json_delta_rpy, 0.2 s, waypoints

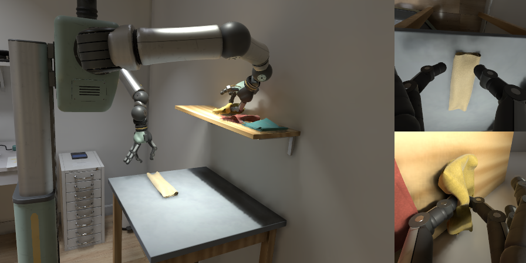R 657 31 402, -5 73 -69, -4 68 73, 0, tips 0 -10 145, 23 78 145, 0 8 147, -23 78 145. L 344 302 92, 15 -8 -98, 99 8 15, 40, tips 0 30 145, 23 -100 132, 0 -28 147, -23 -100 131. Base. Camera -15 -1034 560, 42 88 -22, 91 -42 7

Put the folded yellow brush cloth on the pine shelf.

{"right": {"position": {"x": 0.8, "y": -8.2, "z": -5.9}, "rotation": {"roll": 0.3, "pitch": 0.1, "yaw": 0.0}, "thumb": {"thumb_x": 0.0, "thumb_y": 26.6, "thumb_z": -15.7}, "index": {"index_x": 0.0, "index_y": -0.3, "index_z": 0.1}, "middle": {"middle_x": 0.0, "middle_y": -40.3, "middle_z": -27.6}, "ring": {"ring_x": 0.0, "ring_y": 0.9, "ring_z": -0.1}}, "left": {"position": {"x": -0.1, "y": 0.2, "z": -0.1}, "thumb": {"thumb_x": 0.0, "thumb_y": 0.1, "thumb_z": -0.1}, "index": {"index_x": 0.0, "index_y": -3.2, "index_z": -3.1}, "middle": {"middle_x": 0.0, "middle_y": 0.3, "middle_z": 0.0}, "ring": {"ring_x": 0.0, "ring_y": -2.7, "ring_z": -2.7}}, "base": {"forward": 0.1, "left": 0.0, "turn_left": 0.0}}
